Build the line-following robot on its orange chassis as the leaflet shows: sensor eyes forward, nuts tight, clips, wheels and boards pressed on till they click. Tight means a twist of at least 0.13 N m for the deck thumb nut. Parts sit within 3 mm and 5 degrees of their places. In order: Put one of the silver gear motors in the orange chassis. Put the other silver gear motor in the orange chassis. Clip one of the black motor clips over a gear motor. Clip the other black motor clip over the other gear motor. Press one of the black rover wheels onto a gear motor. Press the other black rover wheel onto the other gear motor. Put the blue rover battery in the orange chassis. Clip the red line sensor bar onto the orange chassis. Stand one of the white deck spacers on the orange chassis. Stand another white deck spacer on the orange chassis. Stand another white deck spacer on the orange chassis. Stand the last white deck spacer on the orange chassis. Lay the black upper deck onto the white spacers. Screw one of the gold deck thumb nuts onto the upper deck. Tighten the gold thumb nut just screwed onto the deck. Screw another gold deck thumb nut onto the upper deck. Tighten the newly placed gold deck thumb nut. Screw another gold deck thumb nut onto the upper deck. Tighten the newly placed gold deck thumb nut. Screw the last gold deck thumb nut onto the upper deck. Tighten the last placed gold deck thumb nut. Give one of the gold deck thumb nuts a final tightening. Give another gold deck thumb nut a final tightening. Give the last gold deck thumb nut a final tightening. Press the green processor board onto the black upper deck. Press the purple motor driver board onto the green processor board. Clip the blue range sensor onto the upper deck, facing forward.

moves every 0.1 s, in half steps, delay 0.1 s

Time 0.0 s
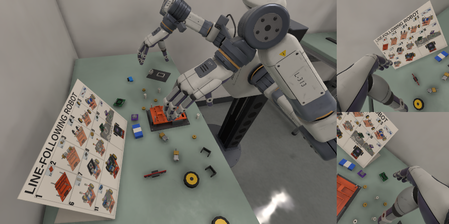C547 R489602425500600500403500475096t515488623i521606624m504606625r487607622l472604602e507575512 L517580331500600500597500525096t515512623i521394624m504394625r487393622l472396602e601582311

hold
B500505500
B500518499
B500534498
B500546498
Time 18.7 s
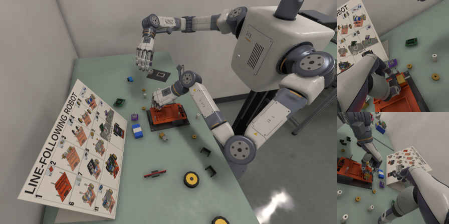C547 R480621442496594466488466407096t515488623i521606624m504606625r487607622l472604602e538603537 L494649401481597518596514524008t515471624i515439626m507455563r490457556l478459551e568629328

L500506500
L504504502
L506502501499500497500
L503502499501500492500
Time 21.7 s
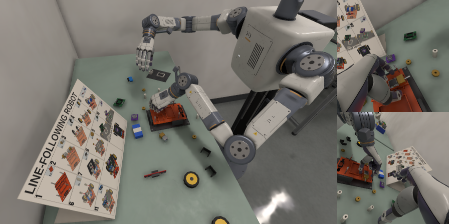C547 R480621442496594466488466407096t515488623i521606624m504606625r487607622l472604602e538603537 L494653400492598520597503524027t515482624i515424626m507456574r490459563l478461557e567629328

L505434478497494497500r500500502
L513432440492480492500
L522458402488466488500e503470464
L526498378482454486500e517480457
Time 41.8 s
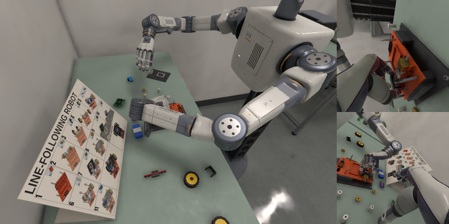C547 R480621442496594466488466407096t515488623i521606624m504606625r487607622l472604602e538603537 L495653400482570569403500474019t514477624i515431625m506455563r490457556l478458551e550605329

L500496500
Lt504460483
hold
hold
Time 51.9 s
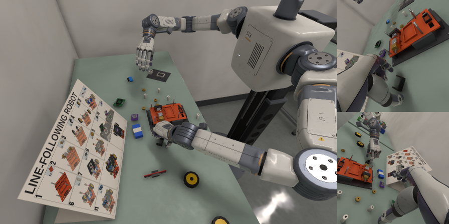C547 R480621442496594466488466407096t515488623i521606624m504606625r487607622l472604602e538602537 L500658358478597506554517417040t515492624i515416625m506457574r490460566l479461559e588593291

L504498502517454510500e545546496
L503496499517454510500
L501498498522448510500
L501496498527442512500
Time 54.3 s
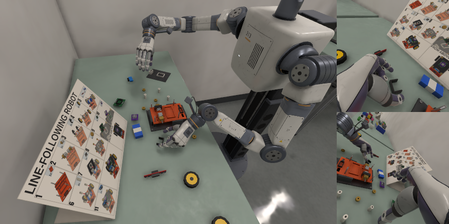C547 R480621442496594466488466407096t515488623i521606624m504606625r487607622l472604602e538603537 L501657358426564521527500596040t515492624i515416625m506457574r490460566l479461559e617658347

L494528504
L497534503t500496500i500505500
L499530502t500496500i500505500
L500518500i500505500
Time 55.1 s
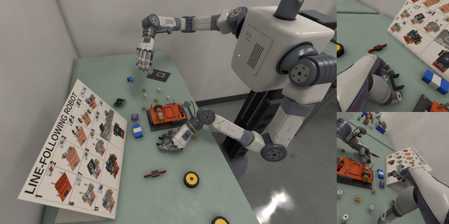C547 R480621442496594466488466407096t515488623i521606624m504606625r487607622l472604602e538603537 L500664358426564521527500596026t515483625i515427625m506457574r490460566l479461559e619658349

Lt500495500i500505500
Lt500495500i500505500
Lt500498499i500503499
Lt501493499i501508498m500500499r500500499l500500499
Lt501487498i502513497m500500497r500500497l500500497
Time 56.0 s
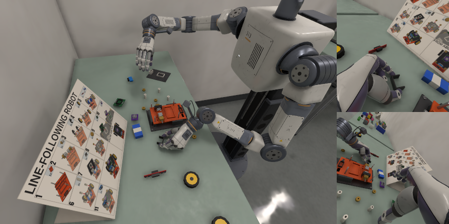C547 R480621442496594466488466407096t515488623i521606624m504606625r487607622l472604602e538603537 L500662358427566520527501596021t515480624i515432625m507457571r490460562l479461556e618658349

L492438538449518471500t500495499i501506499m500500497r500500497l500499498e418490496
L487444549433526459500t500494499m500500497r500499497l500500498e397484500
L486452551429530453500t501492499i501508498m500500497l500500498e390476501
L488458552433532448500t501490499i501510498m500500497r500499498l500499498e390470506
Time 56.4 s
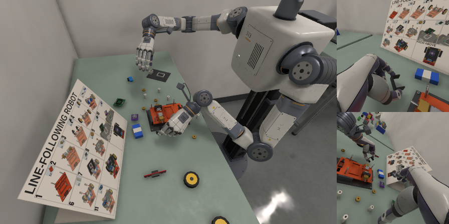C547 R480621442496594466488466407096t515488623i521606624m504606625r487607622l472604602e538603537 L499651365445584500543528586021t515480624i516431626m507456567r490459559l479460553e604656348

L489464550437532446500t501489498i501511497r500499498e392462511
L487466549441534441500t501487498i501512497m500499498l500499499e392456516
L488468547447536437500t501486497i502513496r500499499l500499499e396450522
L486466551451536434500m500499499r500499499e407452546
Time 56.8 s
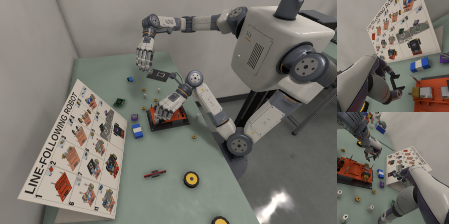C547 R480621442496594466488466407096t515488623i521606624m504606625r487607622l472604602e538603537 L498644374478593469574537556021t515480624i515432625m507456564r490458557l478458552e581649350

L486466555452534431500e439474607
L487488558459530434500t501489498i501511498e471490629
L493526556470522445500t500490498i500510498e488494600
L494550539481514465500t501489498i501511497e496496544
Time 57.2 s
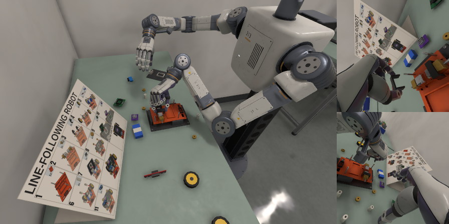C547 R480621442496594466488466407096t515488623i521606624m504606625r487607622l472604602e538603537 L497639385510582443595509529021t515479624i516431625m507455563r490458556l478458551e567642368

L497556516492508483500t501490498i501510497e501500503
L499544502t501489498i502511497e505504485
L501522498t501490498i501510498e504504486
Lt500494499i500505499
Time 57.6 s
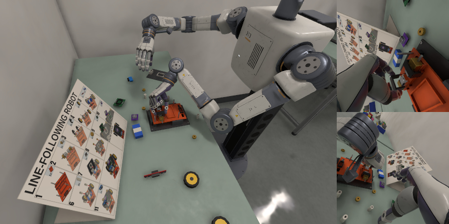C547 R480621442496594466488466407096t515488623i521606624m504606625r487607622l472604602e538603537 L496649388517576438597499524021t515480624i516432625m507455563r490457556l478458551e567642372

Lm500500501r500500501l501501500
Ll501501501
L498502499498500499500i501506499
L495504502486498487500e491492525
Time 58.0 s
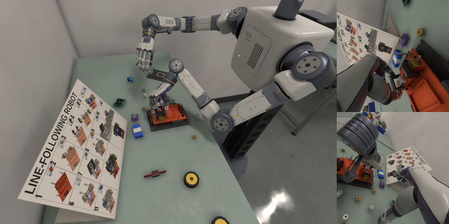C547 R480621442496594466488466407096t515488623i521606624m504606625r487607622l472604602e538603537 L496649388516577438597499524022t515480624i515431625m507455564r490458557l479459552e567642371

L496506505480498482500e492488538
L498504505486498487500
hold
hold
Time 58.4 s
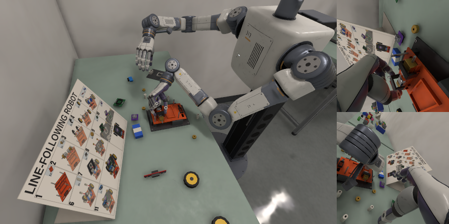C547 R480621442496594466487466407096t515488623i521606624m504606625r487607622l472604602e538602537 L496650389524568431596493526022t515480624i515431625m507455564r490458557l479459552e566641376

hold
hold
L503498499509502509500e505508485
L507496499514502517500e509512469
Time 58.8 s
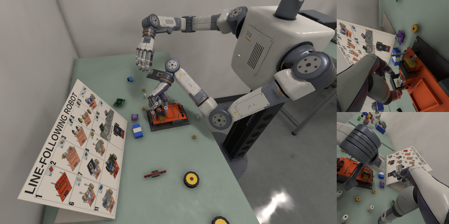C547 R480621442496594466487466407096t515488623i521606624m504606625r487607622l472604602e538602537 L496650389523569431596493526022t515480624i515431625m507455564r490458557l479459552e566640376

L510498502498502519500
L508504506476500514500
L506508507473500507500
L500508504481500503500
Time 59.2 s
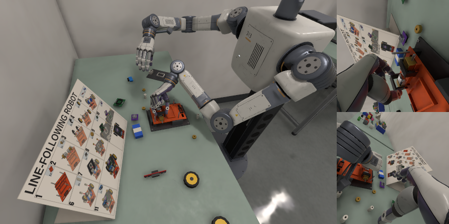C547 R480621442496594466488466407096t515488623i521606624m504606625r487607622l472604602e538603537 L497650389514567427597506524022t515480624i515431625m507455564r490458557l479459552e567642372

L497506501t500495499m500500501r500500501
L494504499499500497500
L495504498503498493500
L496504500504498486500
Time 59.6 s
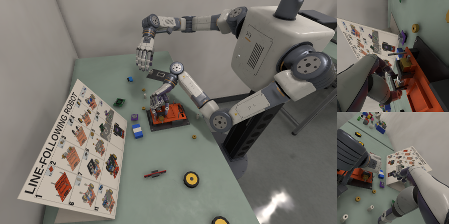C547 R480621442496594466488466407096t515488623i521606624m504606625r487607622l472604602e538603537 L497651389515563424597506524022t515480624i515431625m507455565r490458558l479459552e567642372

L496504505503500488500
L496502505503500493500
L498500504
L499498502504500500500
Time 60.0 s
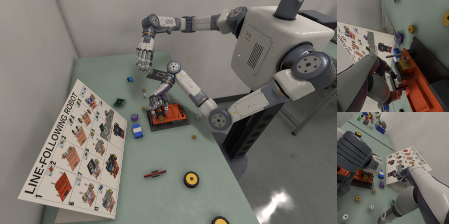C547 R480621442496594466488466407096t515488623i521606624m504606625r487607622l472604602e538603537 L496652390520564425597499525022t515480624i515431625m507455565r490458558l479459552e565641374

L501498498514500504500
L503500493522500505500e503506477
L504500491522500505500e500504470
L502500490518500504500e501500474
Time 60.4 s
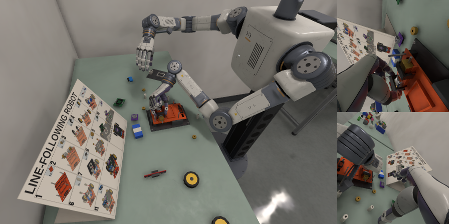C547 R480621442496594466488466407096t515488623i521606624m504606625r487607622l472604602e538603537 L496652389518571432597499525022t515480624i515431625m507455565r490458558l479459552e566641373

Le501500487
hold
hold
hold
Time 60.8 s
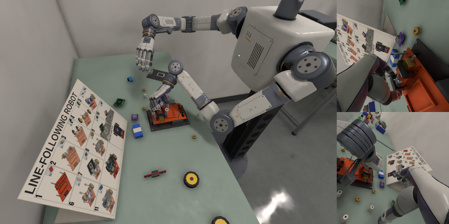C547 R480621442496594466487466407096t515488623i521606624m504606625r487607622l472604602e538603537 L497652388517576437597498525022t515480624i515431625m507455565r490458558l479459552e566642369

hold
L500508500t501489499i501510498l500500501
L499514502t501482497i502517496e498498490
L499518502t502481496i503518495m500500499r499500499l500500499e495496487
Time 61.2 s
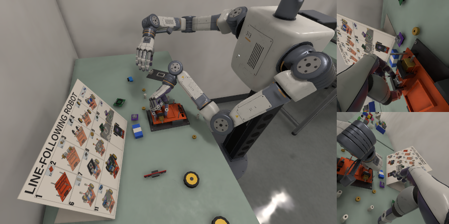C547 R480621442496594466488466407096t515488623i521606624m504606625r487607622l472604602e538603537 L497653389517576437597498525021t515480624i515431625m507455565r490458558l479459553e566642369

L498520499t503479495i503520494e496496485
L501524498t505475493i504524491m500500498r500499498e499500487
L501528498t507471492i505528490e501502487
L499526497t508467489i506531487e502504490
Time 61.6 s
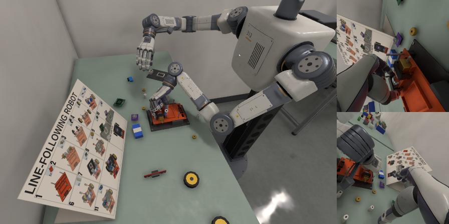C547 R481620442495594466488466407096t515488623i521606624m504606625r487607622l472604602e538602537 L496654389517576437597500525020t511479624i515432625m507455563r490457557l478459551e565640367

L499522497501500498500t508464487i506535485
L500514496t509460485i507538482
L500508496
L499504497
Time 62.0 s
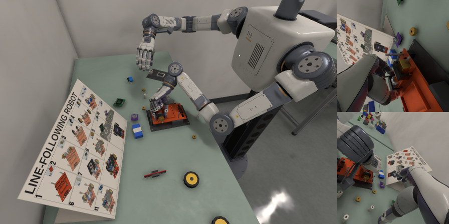C547 R481621442495594466488466407096t515488623i521606624m504606625r487607622l472604602e538603537 L496655389517576437597500525019t510478624i515432625m507455563r490457556l478459551e564640366

L499500497
L499500497e505504504
hold
hold
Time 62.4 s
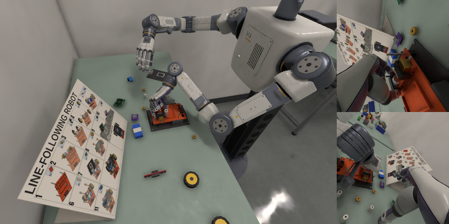C547 R480621442496594466488466407096t515488623i521606624m504606625r487607622l472604602e538603537 L496654389517576437597499525019t512479624i516433625m507455563r490457556l478459551e564640366

L498498499
L498494499e503502508
hold
L499496502t505459484
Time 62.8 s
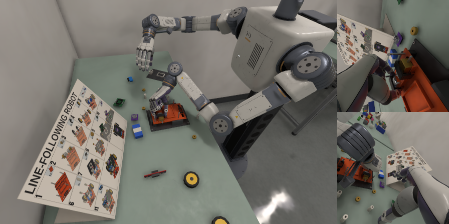C547 R480621442496594466488466407096t515488623i521606624m504606625r487607622l472604602e538603537 L496654388517576437597499525020t513479624i516433625m507455563r490457556l478459551e565641367

L499496502500500500500
hold
hold
hold
L498500499504498502500
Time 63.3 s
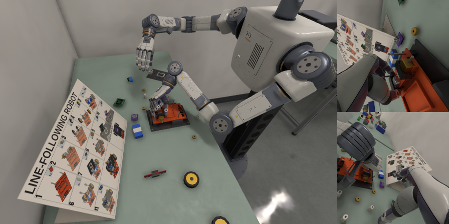C547 R480621442496594466488466407096t515488623i521606624m504606625r487607622l472604602e538603537 L496653389517576437597499525020t513479624i516433625m507455563r490457556l478459551e565641368

L498500499505498502500
hold
Lt504459484i505537482
hold
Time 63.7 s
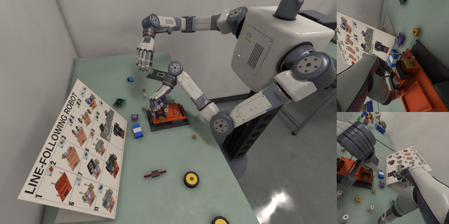C547 R480621442496594466488466407096t515488623i521606624m504606625r487607622l472604602e538603537 L496653389517577439597499526020t512479624i516433625m507455563r490457556l478459551e566641368

hold
Lt502478495i502520494
Lt501500500i499500500
Lt500502500i500498500
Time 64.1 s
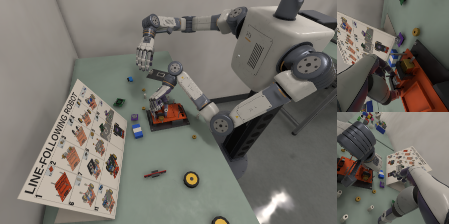C547 R480621442496594466488466407096t515488623i521606624m504606625r487607622l472604602e538603537 L496653389517577439597499526020t512480624i517433625m507455563r490457556l478459551e566641368

Lt500504500i500496500
Lt501506499i500492500m500501503r500501502l500501502
Lt502504500m500501506r500500504l500501504
Lt502501500i499495500r500501504l500501503
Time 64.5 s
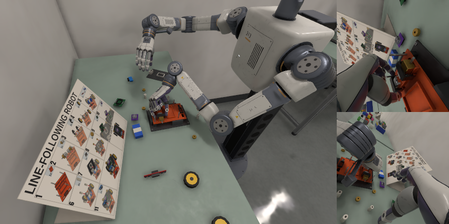C547 R480621442496594466488466407096t515488623i521606624m504606625r487607622l472604602e538603537 L496653389517577439597499526029t512485624i516426625m507456564r490457557l478459552e565641368

Lt502498500m500500506l501501505
L502498501m500500506r500503504
L506494501t501498500r500502505l501501504e506504507
L507494499r500502503l500500502e509506509
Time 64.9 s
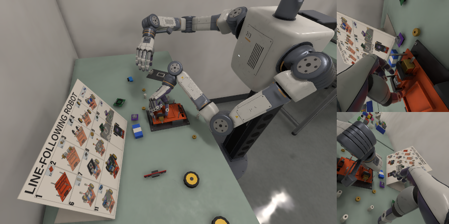C547 R480621442496594466488466407096t515488623i521606624m504606625r487607622l472604602e538603537 L496653389517577439597499526029t515485624i515423625m507457572r490460563l479461558e565641368

Lr500500502
hold
hold
Lt500496500i499505500r500500501
hold
